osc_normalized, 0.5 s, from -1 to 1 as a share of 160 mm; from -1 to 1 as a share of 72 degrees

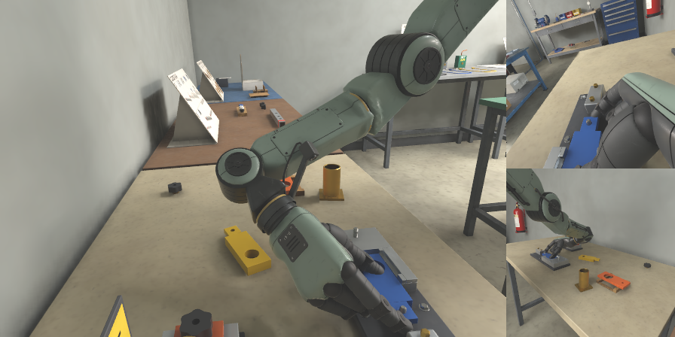R 378 427 32, -77 -14 -62, -17 98 0, 55, tips 19 6 148, 19 105 150, 8 54 76, -14 51 67. Camera 461 799 351, 21 -91 -35, -98 -20 -6

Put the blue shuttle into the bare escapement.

[0.000, 0.003, -0.006, 0.000, 0.000, 0.000, -0.02, -0.001, -0.086, 0.000, -0.004, 0.080, -0.006, 0.000, 0.000, 0.000, 0.000, 0.000, 0.000]
